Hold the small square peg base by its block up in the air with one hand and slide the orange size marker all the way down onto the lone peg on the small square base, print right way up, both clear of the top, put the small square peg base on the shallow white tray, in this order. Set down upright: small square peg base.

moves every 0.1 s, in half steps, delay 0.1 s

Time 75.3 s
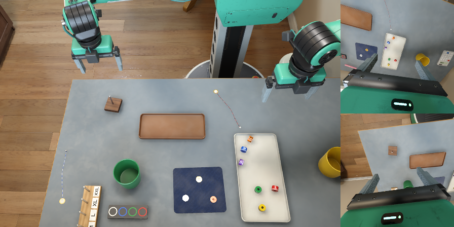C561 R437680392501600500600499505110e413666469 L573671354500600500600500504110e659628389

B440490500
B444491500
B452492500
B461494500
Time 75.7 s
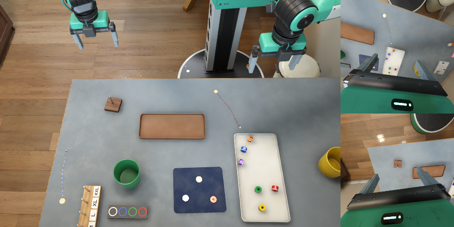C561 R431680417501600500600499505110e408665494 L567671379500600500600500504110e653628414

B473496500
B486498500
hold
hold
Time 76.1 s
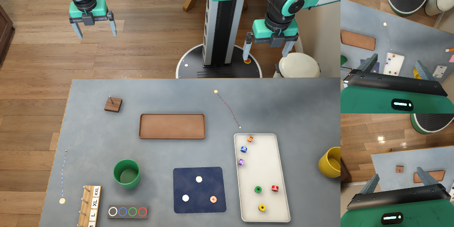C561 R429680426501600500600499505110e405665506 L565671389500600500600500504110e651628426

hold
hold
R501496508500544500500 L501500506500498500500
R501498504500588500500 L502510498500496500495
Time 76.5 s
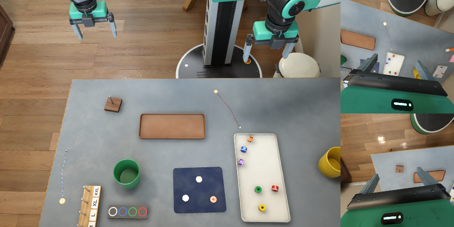C561 R429680426501600500600499501110e405665506 L566671388500600501600500505110e651628426

R502498500500604502500 L502526486500490500500
R502498500500606502500 L501538480500486500493
R504498503500604500500 L501548478500482500500
R502496502500606500500 L501558476498478500494
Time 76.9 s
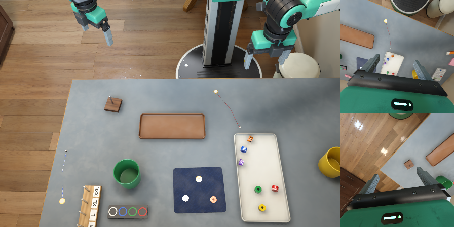C561 R429680425500600500572500431110e405665506 L565678385500600501599500513098e650631425

R502496502500606502500 L500562472498476500500
R502498502500598500500 L500560472500476502494
R502504500498562498500 L500560472500476502500
R500512498499526494500 L502562472498476500494
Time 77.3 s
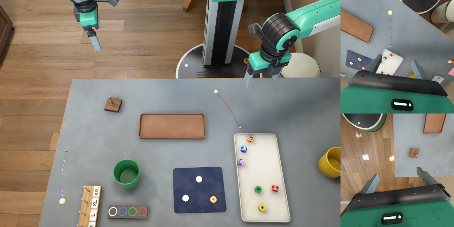C561 R429681425501600501507500400110e405665506 L565691378499600501595500530086e648637423

R499526494498510488500 L500562472498478500500
R497540490494510483496e500518514 L500562472500476500493
R496552485493514477500e501522522 L500562472498476500500
R494560483492518473500e501524524 L502562472498476500494
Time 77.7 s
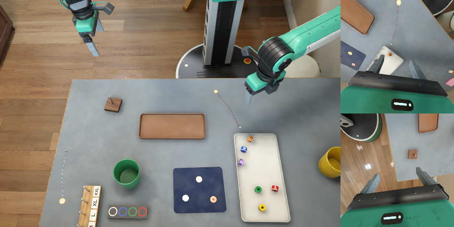C561 R429688423511599497497498400106e406668508 L565705372500600501588500547073e645645421

R494562481492518473500e503528523 L502560472498476500500e475532493
R494564481492518471496e503528521 L500562470500476500494e473532494
R495558479492518471500 L500558470498478500500
R492564481492520471500 L502564472498476500494
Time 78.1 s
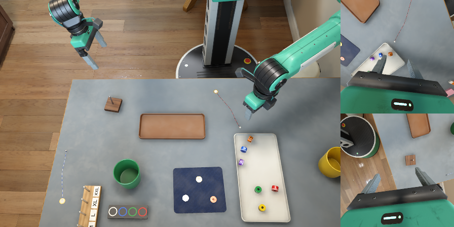C561 R427702418531594489482495402102e406674514 L564719365500600501578499562061e641651419

R493562479492520473500 L500560472498476502500
R493562479492518473495 L500558472500478502496
R493560479492518471500 L501552476500482500500
R493560479492520471500 L500542482498484500500
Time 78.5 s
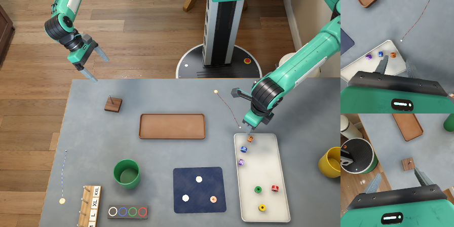C561 R425716413548585479467495406097e407680517 L564732358500600501567500575051e635660418

R493560479492520471500 L502526488498488500500
R493558479490518472497 L501514494
R492550481491516477500 L502506498500498500500
R492542485494514481500e501506492
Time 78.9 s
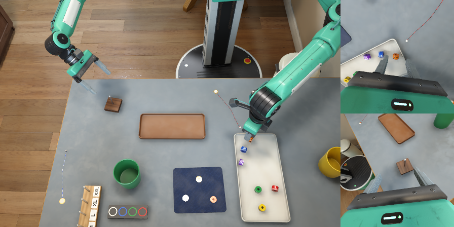C561 R423730408561572466454498411094e408684519 L564738355500600500561500579051e632664418

R495526491496510485500e499500490
R499514496497506492500
R502504500
hold
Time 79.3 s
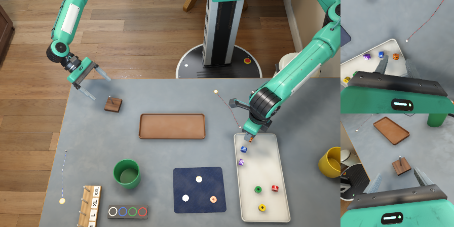C561 R421736406565565460448500415094e408685518 L564738355500600500561500579051e631664418

hold
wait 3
R503494504 L503496504
hold
R503496504
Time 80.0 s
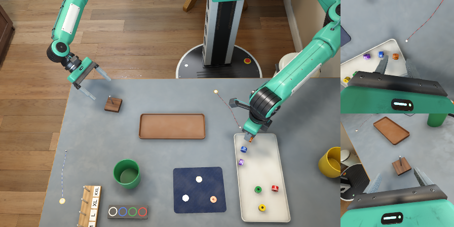C561 R422735406565565460448500415094e408685518 L564738356500600500561500579051e632664418

hold
hold
R504500499500496498500 L502506502498496500491
R507506493500490498496 L502514500498492502481
R508510489500486500500 L502518498500494502500
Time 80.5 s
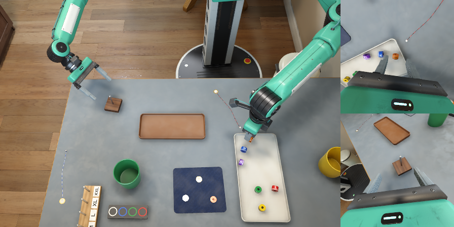C561 R422736406566565461449500414094e408685517 L564739356501600500560500580047e632664418

R505510491498484500500 L502518498500496500500
R503508492498484500500e498484457 L502518500500496500500
R501508492500486500497 L502518500500494500500
R503510490500482500500 L502516500
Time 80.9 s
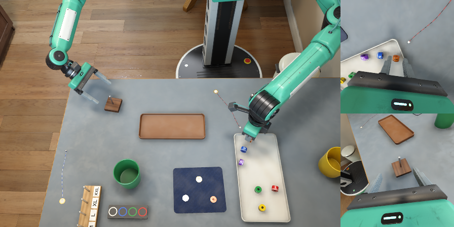C561 R423738403570564468459500409090e407680509 L564743355500600500557500582032e631667418

R506514487498480500500 L500514500500500500497
R510520483500480500495e527580451 L500514500500500500497
R514522484500482500500 L497512496
R518524488500486500496 L495508491
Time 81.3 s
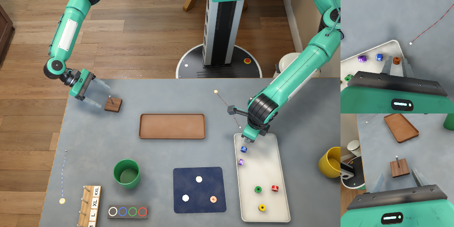C561 R423742400574564479472500404082e410690500 L564747355500600500555500583029e629669418

R521522495 L495506491
R520520499 L497506494498500502500
R516516500 L498508498
R510508499 L500510500
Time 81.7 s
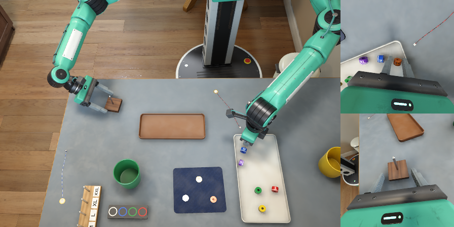C561 R428747398575564484479500402078e413697495 L563748352500600500555500583029e626671418

R504502499 L500512500
R502500500500500502497
R502498500500500502497
R502498500500500500460 L500510500498500500470
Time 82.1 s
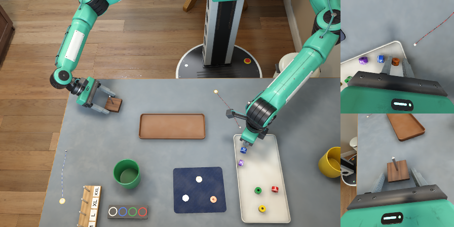C561 R429749397575564484478500402075e413698495 L563748352500600500555500583030e625671419

R502498500500500500460
R502498502500500500460 L500510500498500502500
R502498502500500500490
R502498502500500500490
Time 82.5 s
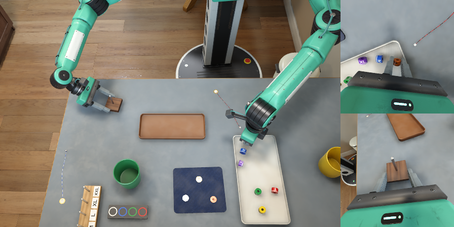C561 R429749397575564484478500402059e413698495 L562748352500600501555499583021e625671419

R502498500500500500490
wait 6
R500500500
hold
hold
R502498500
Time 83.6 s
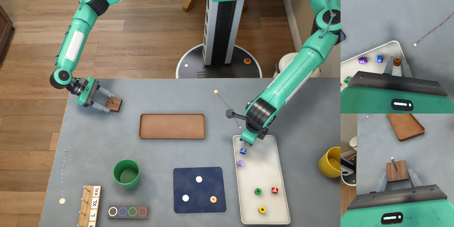C561 R429749397575564484478500402059e414698495 L562748352500600501555500583021e625671419

R502492500 L500504500
R502482500 L500494500498500502500
R508468499500498500500 L500482502499498508500
R521460495 L497468504502496514500
R538456487500496500500 L496456503505494521500
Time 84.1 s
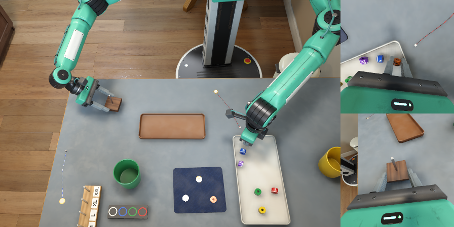C561 R429746396575564484479501402059e413697495 L562747352498600500555501584021e627671418

R551462481500496500500 L489456505507492525500
R564472472498496500500 L483460504508490529500
R575480466498494500500 L477462503510490534500
R579484466500494500500 L476462501509488536500
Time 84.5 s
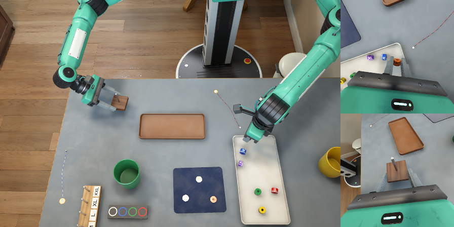C561 R439739392576564486482500402059e414697492 L559738352480598504549506587021e633669418

R577484466500496500500 L476464501510488534500
R577484466498496500500 L476462501510490534500
R577484466498494500500 L476462501507490535500
R577484466500494500500 L478460501508490533500
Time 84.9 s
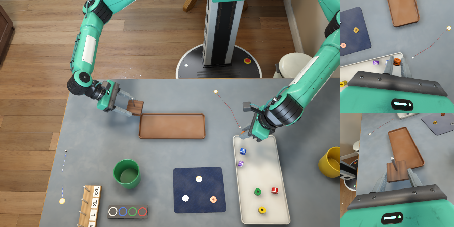C561 R456736384576564489486500401059e418703484 L554730352456589509540511591021e638673419

R579484466500494500500 L476460501510490534500
R579484466 L476460501510490534500
R577484466498496500500 L478460499507488535500
R577484464500494498500 L478458501507488535500
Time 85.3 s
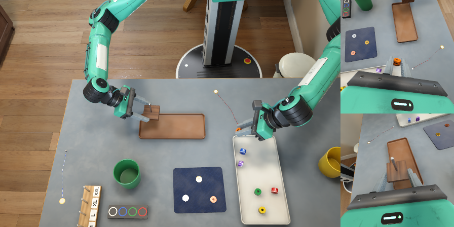C561 R473733376576564493490500400059e425707473 L548722351435575510529513595021e642677420

R577484466500494498500 L478458499510490534500
R577484466498494500500 L478458499510490534500
R575484466498496500500 L478458499508490533500
R577484466500496500500 L480458499508488533500
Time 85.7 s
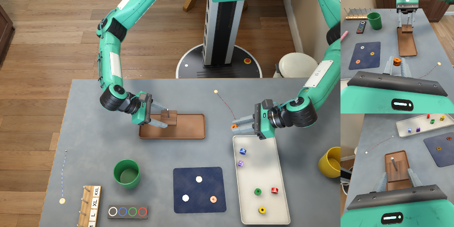C561 R489730368577564496495500400059e433710462 L543714350417556508518512598021e645683421

R577484466500494500500 L480458499510488534500
R579484464500494500500 L478458499509490536500
R577486466500496500500 L478462499507490535500
R577484466500496500500 L478468499508490533500
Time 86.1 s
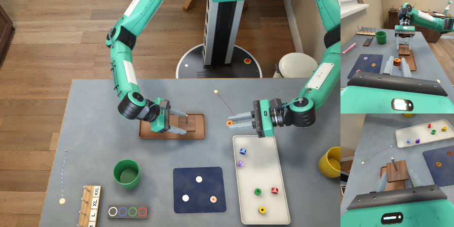C561 R506727359577564500499500400059e444711450 L538705350406533504507509599021e646691423

R575484466498494500500 L478476499508490533500
R571484469498494500500 L478486499508490531500
R560488474 L482494500507490525500
R543490484500498500500 L486496500506494519500
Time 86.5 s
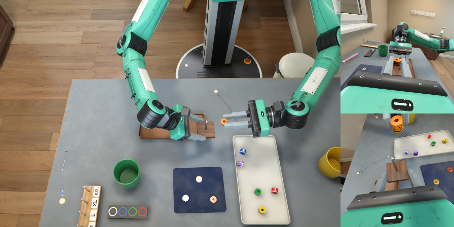C561 R522724352577564503504500400059e456709439 L533700349400510498498503600021e643700426

R525492491 L492496501502496512500
R513494496 L496496503501498506500
hold
hold
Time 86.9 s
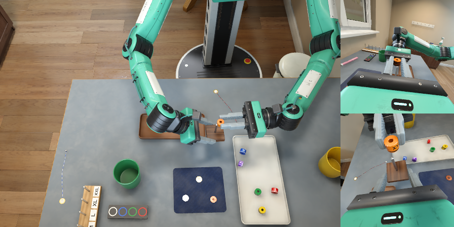C561 R528723349577564504505500400059e461708435 L531700348400500494494500600021e640705428

hold
hold
hold
R499498504
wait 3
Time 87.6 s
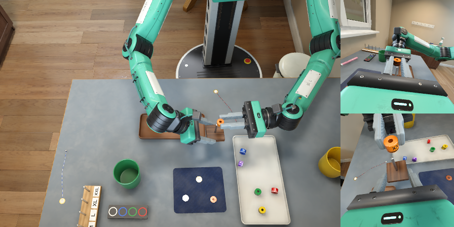C561 R528723349577564504505500400059e461708435 L531700348400500494494500600021e640705428

L497500506
L493504507
L491508509
L495510507
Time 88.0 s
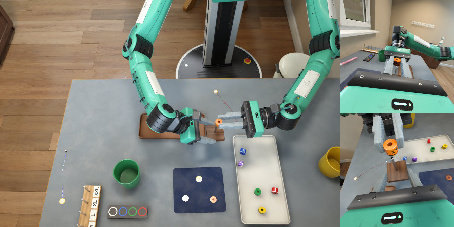C561 R528723349577564504505500400059e461708435 L530701349400500494494500600021e639706428

L499510506
L501512504
L502514502
L502516502
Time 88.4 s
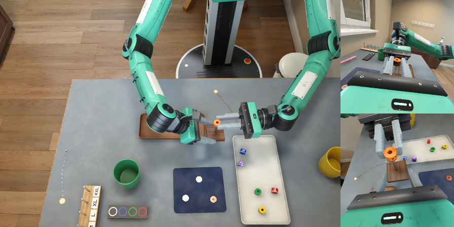C561 R528723349577564504505500400059e461708435 L529704350400500494494500600021e638707429

L502526502
L502534502
L502538502
L501538504
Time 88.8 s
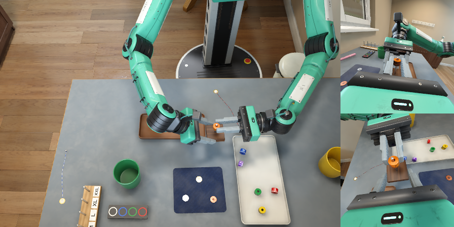C561 R528723349577564504504500400059e461708435 L529710349400500494494500600021e637710430

L503534504
L504526503
L502516502
L502510502
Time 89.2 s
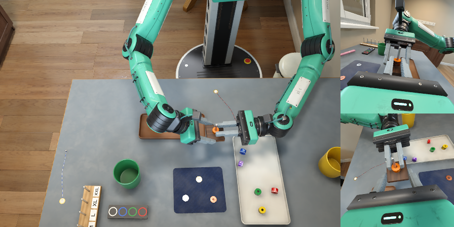C561 R528723349577564504505500400059e461708435 L529717349400500494494500600021e635713432

hold
L502498502500500500511
hold
hold
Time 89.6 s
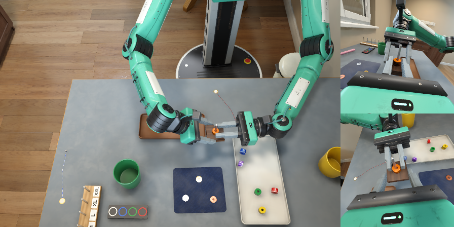C561 R528723349577564504505500400059e461708435 L529719349400500494494500600032e634713432

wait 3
L510496503
L520494505
R504502503 L536486505e529494498
R506508501 L550474505
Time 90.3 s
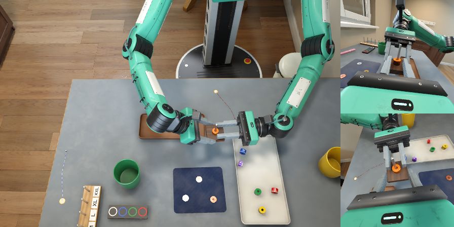C561 R528723349577564504505500400059e461708435 L530718350400500494494500600032e636713432

R520516489500508502500e511500493 L562454506
R536522475500516502500 L568440507
R556522459500524500500 L570432507
R570522447500532500500 L566434507
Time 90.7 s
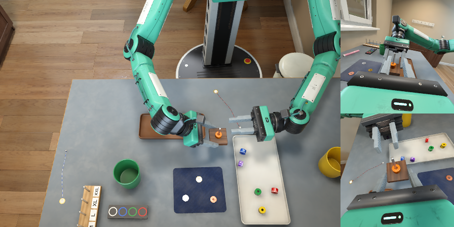C561 R532727346577564500499501400059e463709434 L543710350400500494494500600032e649711432

R577522440498536500500 L550448507
R579522440498538500500 L532466504
R579522438498538500500 L516482504
R577522440500536500500
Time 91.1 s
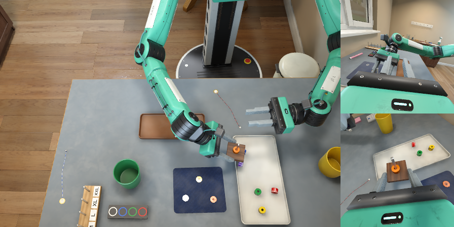C561 R548732333574564481474501403059e474711431 L553699351400500494494500600032e659707433

R572526443500534500500
R559530453498530500500
R540538469498520500500
R520542485498512500500
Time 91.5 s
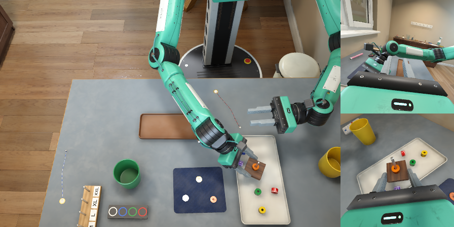C561 R563739321568564464452500412059e488712427 L554699351400500494494500600032e659707433

R507538495e520502499
R502526502500502500500
R498512502 L500496502
R500506502
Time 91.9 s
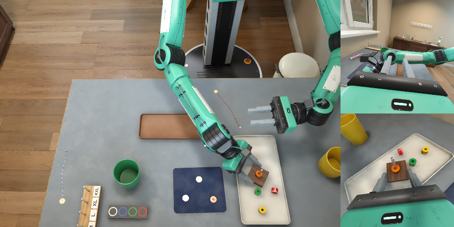C561 R565747318565564460448500415059e492713427 L554698351400500494494500600032e659707433

hold
hold
hold
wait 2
L498500500
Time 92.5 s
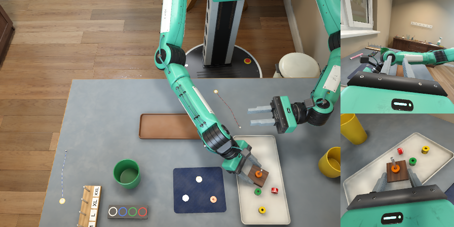C561 R565747318565564460448500415059e492713427 L554698351400500494494500600032e659706433

hold
L500498502
hold
hold
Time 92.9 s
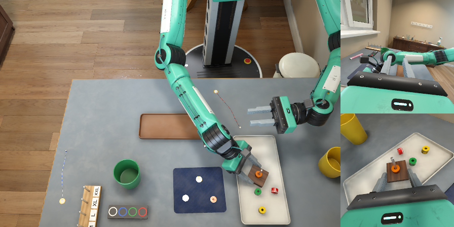C561 R565747318565564460448500415059e492713427 L554698351400500494494500600032e658706433

R500498502500500500500
hold
hold
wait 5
R500498502500500500510
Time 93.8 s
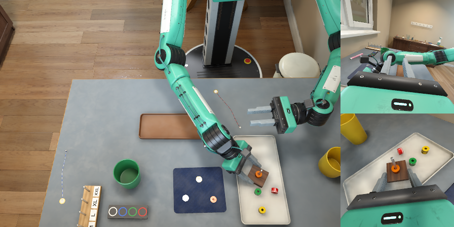C561 R565747318565564460448500415059e492713427 L554698351400500494494500600032e659706433

hold
hold
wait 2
R499496504
hold
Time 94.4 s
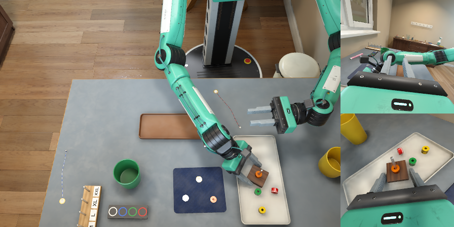C561 R565747318565564460448500415069e492713427 L554698351400500494494500600032e659706433

R499496504
R497494506
R493486507
R489476509500500500505
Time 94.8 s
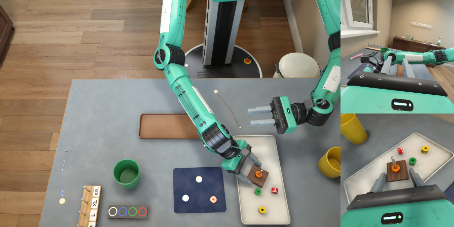C561 R565747319565564460448500415069e491713427 L554698351400500494494500600032e659706433

R482464514
R473458521500500500506
R469460524
R467464522500500500503
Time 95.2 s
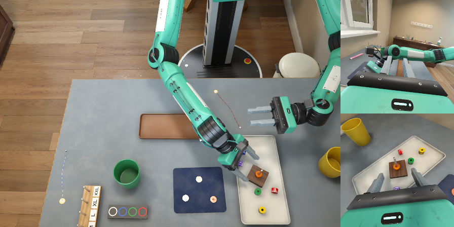C561 R560740322565564459447500415080e485713428 L554698351400500494494500600032e659706433

R476472517
R484480512
R493490507
hold
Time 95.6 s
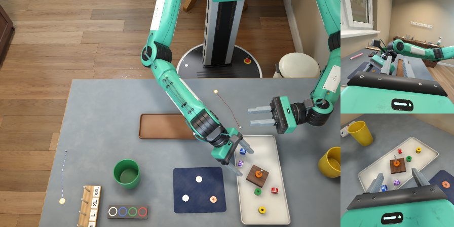C561 R555735324565564459447500415083e479713430 L554698351400500494494500600032e659706433

hold
hold
hold
hold
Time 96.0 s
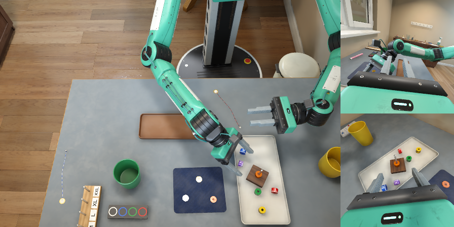C561 R555735324565564460448500415083e478713430 L554698351400500494494500600032e659706433

hold
hold
hold
hold
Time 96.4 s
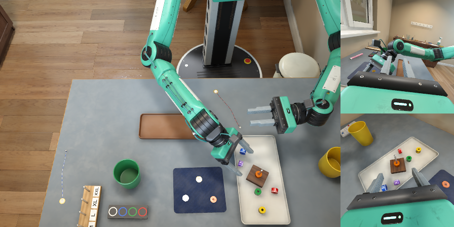C561 R555735324565564460448500415083e479713430 L554698351400500494494500600032e659706433

done
